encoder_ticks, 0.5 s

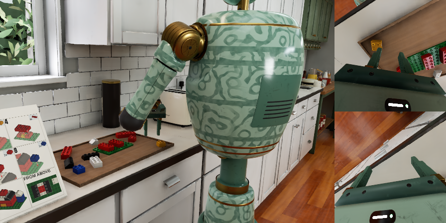R joints 39 -18 49 90 95 128 87, 437 -366 986, 0 0 -100, 0 100 0, 110. L joints 21 25 -38 112 88 -142 86, 357 166 983, 0 0 -100, 26 97 0, 47. Torso joints 503. Base. Camera -778 763 1374, 84 -50 -22, -50 -86 4
2492,1844,2609,3074,3127,3506,3032,110,2288,2327,1616,3319,3049,437,3023,47,503,0,0,2048

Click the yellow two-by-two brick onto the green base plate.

2492,1845,2609,3073,3128,3505,3033,110,2291,2262,1563,3286,2987,459,3168,47,503,0,0,2048
